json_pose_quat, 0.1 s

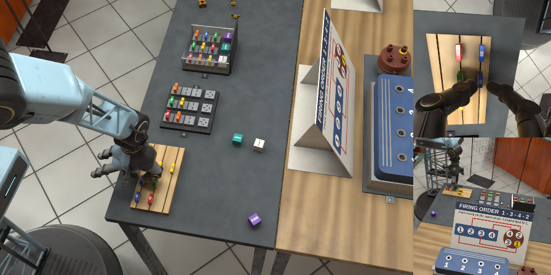R 420 320 70, -8 0 -100, -100 -4 8, 13, tips 0 -19 176, 30 124 157, 0 17 178, -30 125 157. Camera 795 -154 1177, -17 49 -85, 97 24 -5
{"arm": {"position": [0.420, 0.320, 0.070], "rotation": [0.028, 0.719, -0.694, -0.026], "gripper": 0.013, "thumb": [0.000, -0.019, 0.176], "index": [0.030, 0.124, 0.157], "middle": [0.000, 0.017, 0.178], "ring": [-0.030, 0.125, 0.157]}}

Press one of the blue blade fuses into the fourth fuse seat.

{"arm": {"position": [0.420, 0.320, 0.068]}}
